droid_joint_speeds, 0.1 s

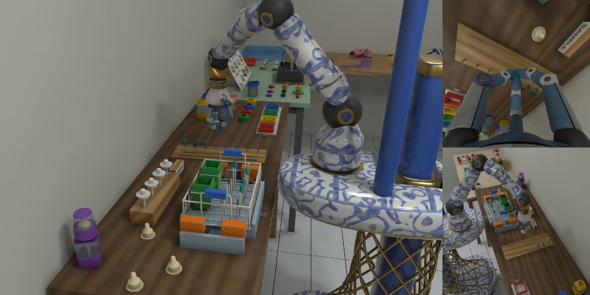R joints -10 32 -42 106 27 52 -47, 475 -169 143, 1 0 -100, 100 5 1, 6, tips 0 -11 146, 11 7 147, -8 4 146. Torso joints 584. Base. Camera 121 1182 686, 23 -88 -41, -97 -24 -1

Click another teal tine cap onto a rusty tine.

[-0.83, -0.56, -0.16, 0.57, -0.36, -0.16, 0.74, 1.00, 0.000, 0.000, 0.000, 0.009, 0.000, -0.001, 0.000, 0.000, 0.000, 0.000, 0.000, 0.000, 0.00]
